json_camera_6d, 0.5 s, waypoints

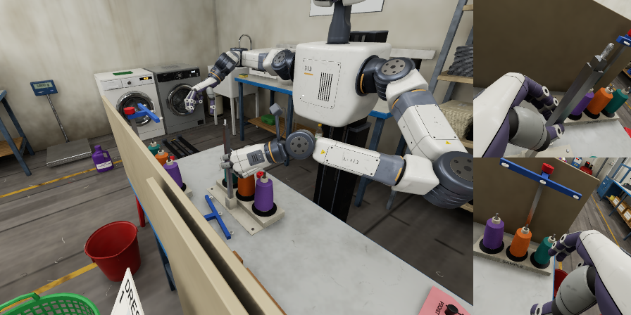R -144 -193 961, -5 98 19, -90 4 -43, 73, tips 15 3 124, 24 91 126, 6 91 125, -10 40 66, -22 39 59. L -24 6 701, -48 12 87, 81 -30 50, 9, tips 15 -35 124, 23 -58 125, 5 -58 125, -10 -42 56, -22 -42 51. Camera 535, -4 -87 -49
{"right": {"position": [-0.144, -0.193, 0.961], "rotation": [0.427, 0.188, -0.885, -0.903, 0.039, -0.427], "gripper": 0.073, "thumb": [0.015, 0.003, 0.124], "index": [0.024, 0.091, 0.126], "middle": [0.006, 0.091, 0.125], "ring": [-0.010, 0.040, 0.066], "little": [-0.022, 0.039, 0.059]}, "left": {"position": [-0.024, 0.006, 0.701], "rotation": [-0.320, -0.946, -0.052, 0.814, -0.302, 0.496], "gripper": 0.009, "thumb": [0.015, -0.035, 0.124], "index": [0.023, -0.058, 0.125], "middle": [0.005, -0.058, 0.125], "ring": [-0.010, -0.042, 0.056], "little": [-0.022, -0.042, 0.051]}}

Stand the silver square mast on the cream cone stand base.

{"right": {"position": [-0.144, -0.193, 0.961], "rotation": [0.427, 0.188, -0.885, -0.903, 0.039, -0.427], "gripper": 0.074, "thumb": [0.015, 0.002, 0.124], "index": [0.024, 0.091, 0.125], "middle": [0.006, 0.091, 0.125], "ring": [-0.010, 0.040, 0.066], "little": [-0.021, 0.039, 0.058]}, "left": {"position": [-0.024, 0.006, 0.700], "rotation": [-0.321, -0.946, -0.052, 0.814, -0.303, 0.496], "gripper": 0.026, "thumb": [0.014, -0.023, 0.125], "index": [0.023, -0.070, 0.126], "middle": [0.005, -0.070, 0.126], "ring": [-0.010, -0.041, 0.058], "little": [-0.022, -0.041, 0.052]}}
